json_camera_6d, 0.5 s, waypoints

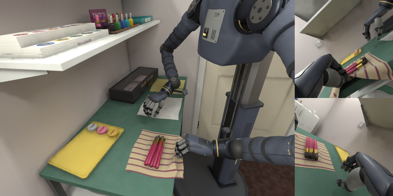R 27 89 842, -33 93 16, -69 -12 -71, 29, tips 15 24 125, 21 69 125, 4 69 125, -13 69 122, -27 71 109. L 131 217 653, -60 58 55, 75 65 13, 0, tips 13 -38 125, 18 -49 125, 5 -47 125, -12 -47 122, -28 -49 110. Base. Camera 1021, -6 -86 -50
{"right": {"position": [0.027, 0.089, 0.842], "rotation": [0.645, 0.346, -0.682, -0.691, -0.119, -0.713], "gripper": 0.029, "thumb": [0.015, 0.024, 0.125], "index": [0.021, 0.069, 0.125], "middle": [0.004, 0.069, 0.125], "ring": [-0.013, 0.069, 0.122], "little": [-0.027, 0.071, 0.109]}, "left": {"position": [0.131, 0.217, 0.653], "rotation": [0.279, -0.493, 0.824, 0.751, 0.647, 0.133], "gripper": 0.000, "thumb": [0.013, -0.038, 0.125], "index": [0.018, -0.049, 0.125], "middle": [0.005, -0.047, 0.125], "ring": [-0.012, -0.047, 0.122], "little": [-0.028, -0.049, 0.110]}, "base": [0.000, 0.000, 0.000]}

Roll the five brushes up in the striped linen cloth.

{"right": {"position": [0.027, 0.089, 0.842], "rotation": [0.645, 0.346, -0.682, -0.690, -0.119, -0.713], "gripper": 0.030, "thumb": [0.015, 0.024, 0.124], "index": [0.021, 0.068, 0.125], "middle": [0.004, 0.069, 0.125], "ring": [-0.013, 0.069, 0.122], "little": [-0.027, 0.071, 0.109]}, "left": {"position": [0.109, 0.195, 0.646], "rotation": [0.286, -0.491, 0.823, 0.877, 0.481, -0.018], "gripper": 0.000, "thumb": [0.018, -0.062, 0.116], "index": [0.019, -0.036, 0.120], "middle": [0.005, -0.042, 0.123], "ring": [-0.012, -0.047, 0.122], "little": [-0.028, -0.049, 0.110]}, "base": [0.000, 0.000, 0.000]}
